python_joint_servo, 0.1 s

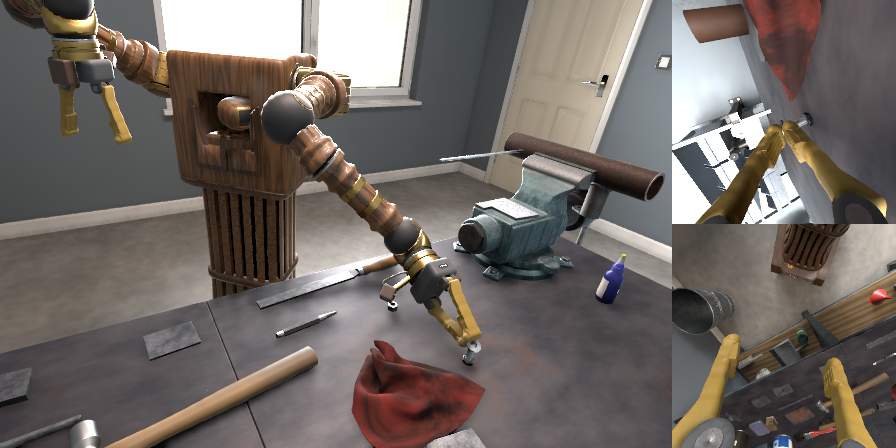R joints 121 19 77 86 119 90 -116, 467 -59 267, 0 0 -100, 0 100 0, 100. L joints 94 0 -50 99 7 51 146, 501 621 43, 69 62 -36, -27 -25 -93, 1. Torso joints 344. Camera 1008 524 457, -87 -22 -45, -27 96 6
right.servo_j([2.120, 0.325, 1.337, 1.505, 2.074, 1.562, -2.025])
right.gripper.move(0.100)
left.servo_j([1.640, -0.003, -0.878, 1.723, 0.119, 0.896, 2.546])
left.gripper.move(0.001)
torso.move(0.344)

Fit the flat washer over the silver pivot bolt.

right.servo_j([2.119, 0.323, 1.336, 1.502, 2.074, 1.563, -2.026])
left.servo_j([1.633, 0.000, -0.874, 1.717, 0.120, 0.895, 2.545])
left.gripper.move(0.000)
